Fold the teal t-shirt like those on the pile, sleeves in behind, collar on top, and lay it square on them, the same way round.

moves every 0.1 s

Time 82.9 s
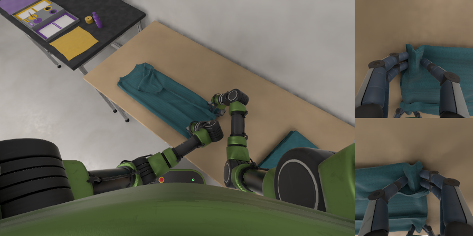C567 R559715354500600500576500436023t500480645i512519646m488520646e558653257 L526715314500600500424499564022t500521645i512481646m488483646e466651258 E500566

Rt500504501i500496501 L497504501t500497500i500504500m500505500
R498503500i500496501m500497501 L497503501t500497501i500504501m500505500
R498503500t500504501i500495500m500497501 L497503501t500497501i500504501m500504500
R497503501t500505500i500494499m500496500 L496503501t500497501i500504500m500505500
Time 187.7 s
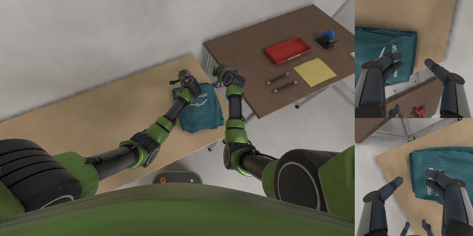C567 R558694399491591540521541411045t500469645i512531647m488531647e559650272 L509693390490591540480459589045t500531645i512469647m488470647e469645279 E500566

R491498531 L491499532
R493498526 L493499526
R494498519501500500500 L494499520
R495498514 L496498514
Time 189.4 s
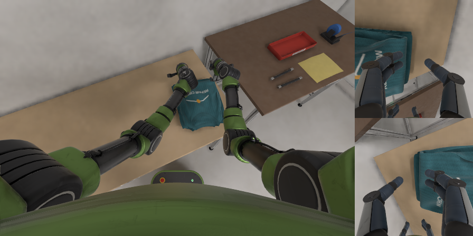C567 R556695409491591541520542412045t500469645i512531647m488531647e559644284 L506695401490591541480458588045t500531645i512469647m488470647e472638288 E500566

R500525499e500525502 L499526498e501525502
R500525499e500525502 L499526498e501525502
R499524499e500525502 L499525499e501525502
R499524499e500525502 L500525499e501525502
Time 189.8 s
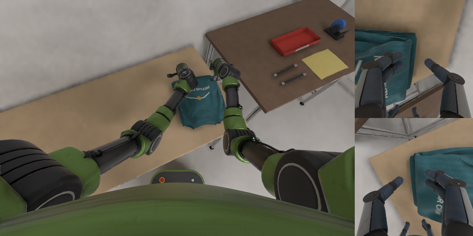C567 R556695409491591541520542412045t500469645i512531647m488531647e559644284 L506695401490591541480458588045t500531645i512469647m488470647e472638289 E500566

R499522499e500526501 L500522499e500525501
R499517499e500524501 L499517499e500524501
hold
hold
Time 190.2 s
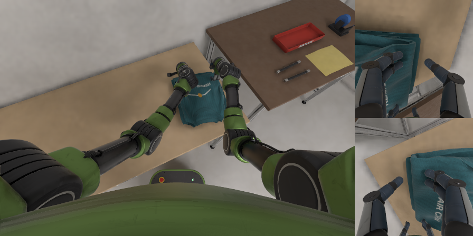C567 R556693409491591541520542412045t500469645i512531647m488531647e559645284 L506693401490591541480458589045t500531645i512469647m488470647e471639288 E500566

hold
hold
hold
R499501499 L500501499
R499503499 L500503499
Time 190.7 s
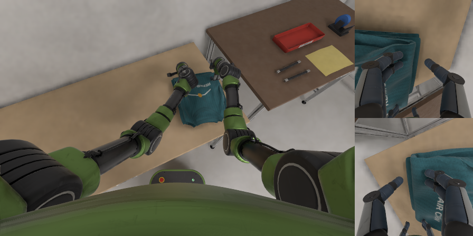C567 R556693409491591541520542412045t500469645i512531647m488531647e559645284 L506694401490591541480458588045t500531645i512469647m488470647e472639288 E500566

R499506499 L500505499
R499508499 L499507499
R499509499 L499509499
R499510499 L499511500
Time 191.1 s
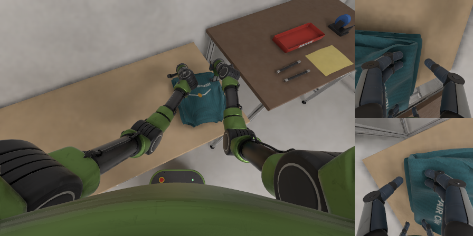C567 R556697409491591541520542412045t500469645i512531647m488531647e559645285 L506697401490591541480458589045t500531645i512469647m488470647e472639289 E500566

R499511499 L499511500501500500500
R499511499 L499511500
R499511499 L499510499
R499509499 L499509499
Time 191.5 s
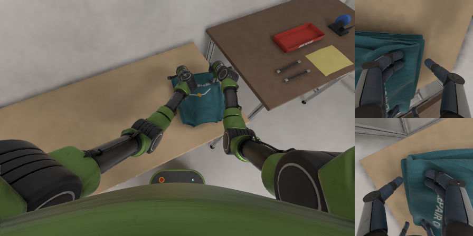C567 R556701409491591541520542412045t500469645i512531647m488530647e559644285 L506700402490590542480457588045t500531645i512470646m488470647e472638290 E500566

R499508499 L499508499
R499506499 L499506500m500499500
hold
hold
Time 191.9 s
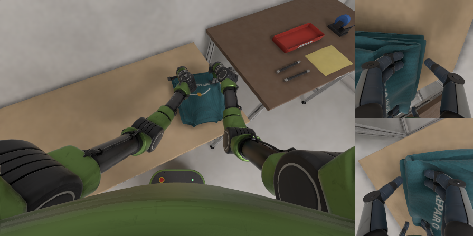C567 R556702410491591541520542412044t500469645i512529646m488529646e559644287 L506702403490590542480457588043t500531645i512471646m488471646e473637292 E500566

L499503499
Rm500502501 Li500498501m500497500
Ri500502501
Ri500503501m500503501 Lm500496501
Li500497501
hold
Ri500503501m500503502 Lm500496501
R499502499m500504502 L499502500i500496501m500495501
Ri500504501 L499501500
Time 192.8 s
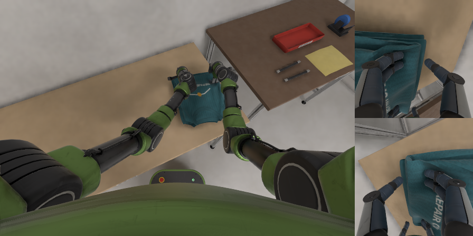C567 R556702410491591541521542411044t500469645i512530646m488530647e559644287 L506702403490591541480457588044t500531645i512470646m488470646e473637292 E500566

R499502500 Li500496502
R499502500 L499501500
R499502501 L498501500m500496501
R498502502 L498501502i500497501
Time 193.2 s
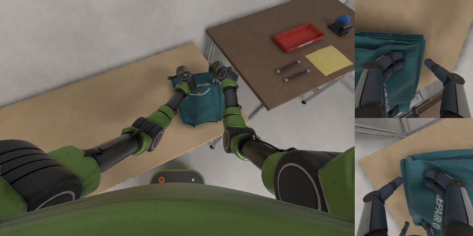C567 R556701411491591541521542411046t500469645i512531647m488531647e559644287 L506701403490591541480458588045t500531645i512469647m488469647e473637292 E500566

R497502504 L497501503m500496501
R496502505m500502500 L497502504i500498500
R496502506 L496502504
R496502506i500500501 L496502504m500499501
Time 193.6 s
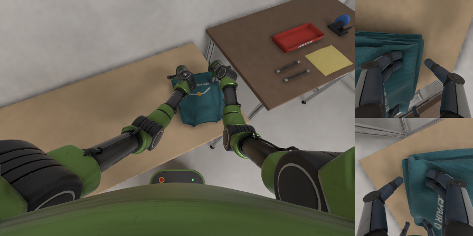C567 R555701413491591541521542411047t500469645i512532647m488532647e558643289 L506701404491591541480458588047t500531645i512467647m488467647e473637293 E500566

R497502505 L496502504
R497502504i500499500 L496502503i500501500m500500501
Rm500499500 Li500502500m500501500
Ri500499500 Lm500502500
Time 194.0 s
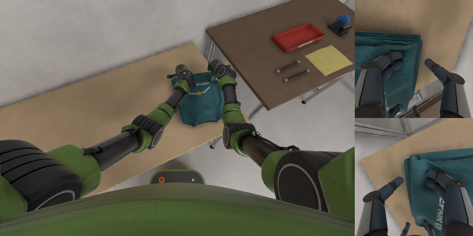C567 R554701414491591541520542411046t500469645i512532647m488532647e558642291 L505701405491591541480458588047t500531645i512467647m488467647e473636294 E500566

Ri500499500 Li500503500m500502500
Rm500499500 Lm500502500
L497502500i500503500m500502500
Ri500499500 Lm500502500
Ri500498500m500499501
hold
Lm500501500
hold
hold
Li500501499
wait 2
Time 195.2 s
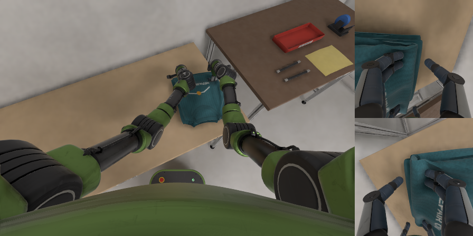C567 R554702414491591541520542411045t500469645i512530647m488530647e558642290 L505702405491591541480458588044t500531645i512471646m488470647e473636293 E500566

Lm500501500
hold
Rm500500499 Li500499501
hold
Rm500501500
hold
Rt500496500i500504500m500505501 Lt500504500i500495500m500496500
R498499500t500487500i500514500m500515500 L498500499t500512500i500485500m500486500
R498498499t500483500i500522499m500523499 L498498499t500517500i500477499m500478499
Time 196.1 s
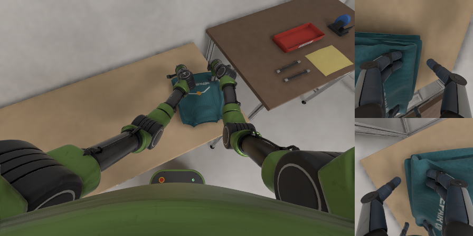C567 R554701414491591541520542412058t500461646i512535646m488535646e558642290 L505701405491590542480457588057t500539646i512465646m488465646e473636293 E500566

R498496499i500523499m500524499 L498496499i500476499m500477499
R499494497i500520499m500522499 L499494497i500478499m500479499
R500492496i500516499m500518499 L499492496i500483499m500483499
R501490495 L499490495i500487499
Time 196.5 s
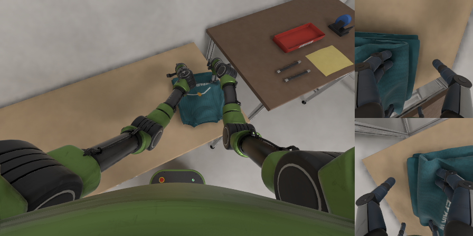C567 R554699413491591541520542412087t500451645i512555646m488555646e558642289 L505699405491591541480457588087t500549646i512445646m488445646e473637292 E500566

R501487496m500508499 L499487496i500493499m500493499
R501485496i500502500m500502500 L499484496i500498500m500498500
R501483496i500495501m500496501 L499482496i500506501m500506501
R501481495i500491501m500490501 L498482494i500510501m500510501
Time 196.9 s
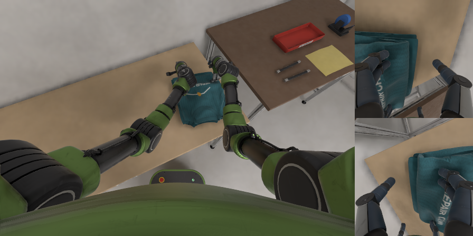C567 R555694412491591541520542412089t500451645i512556646m488557646e558643288 L505694403490590541480457588088t500549646i512444646m488444646e471638290 E500566

R503480490i500491501m500490501 L499481489i500510501m500509501
R505479484 L499480483499500500500
R509479477499500500500i500497500m500496500 L499480474498500499500m500503500
R511479471498500500500m500498500 L499480468
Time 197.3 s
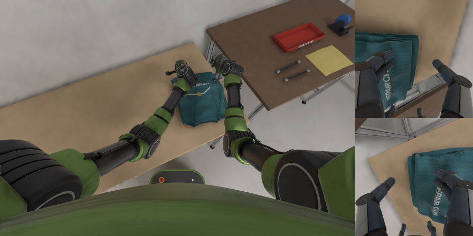C567 R557687407491591541520542411081t500451645i512549646m488549646e559645283 L505687397491591540480459589081t500549646i512451647m488451646e470641285 E500566

R513482467 L499483464498500499500m500501500
R513485465498500499500 L499485462498500500500
R514490464497500499500 L499487461497500500500
R514493464 L500489459497500500500
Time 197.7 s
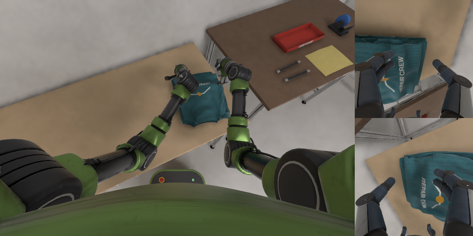C567 R562682395491592538521539410080t500451645i512548646m488548646e560649274 L505682385492592538479461590080t500549646i512451647m488452646e466646276 E500566

R515496461497500500500 L501491457497500499500
R516497459497500499500 L501492454497499499500
R516498457497500499500 L501493453
R516498457497500499500 L501494454497500500500
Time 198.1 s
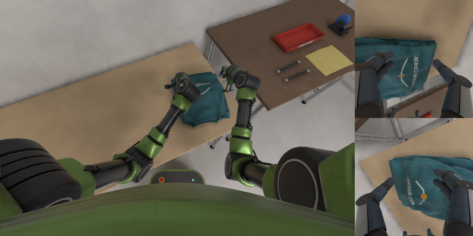C567 R567681381492593535521536409080t500451645i512548646m488548646e559652263 L505679369492593536479463591080t500549646i512451647m488452646e462650267 E500566

R515499457497500500500 L501497456497500500500
R513500459497500500500 L500498458497500500500
R512501461 L499500460
R511502462498500499500 L499500463498500500500
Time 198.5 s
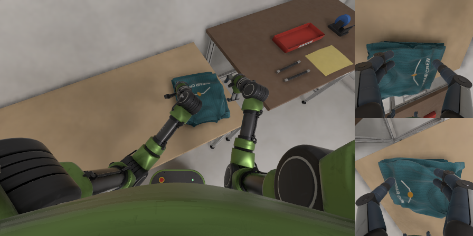C567 R572681367492594533521534408080t500451645i512548646m488548646e558654252 L505679355492594533479466592080t500549646i512451647m488452646e458653258 E500566

R510503465498500499500 L499500466498500499500
R508504468 L499499470498500499500
R507503473 L499500474
R505503478499500500500 L499500480498500500500
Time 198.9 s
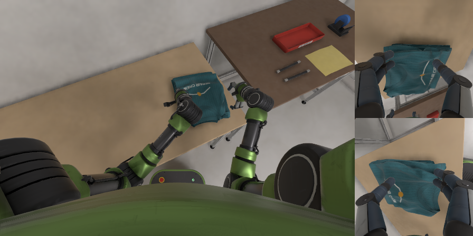C567 R575683357493595531521532408080t500451645i512548646m488548646e556654244 L505679345493595532479468592080t500549646i512451647m488452646e454654253 E500566

R504503483 L499500484
R502502487 L499500488
R501501491
hold
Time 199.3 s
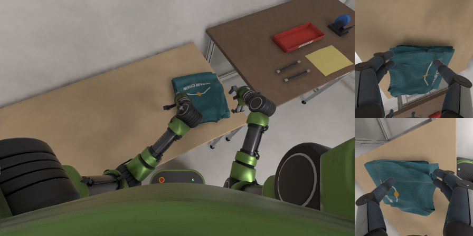C567 R576684352492595531521532408080t500451645i512548646m488548646e554654240 L505679341493595530479469593080t500549646i512451647m488452646e452654251 E500566

hold
hold
R498496503499500499500t500504500i500495500m500495500 L500497503t500496500i500504500m500505500
R497492507498500499500t500512500i500488500m500488500 L500494507499500500500t500488500i500512500m500512500
R494486513497500499500t500512500i500487500m500488500 L500490512498500499500t500488500i500512500m500512500
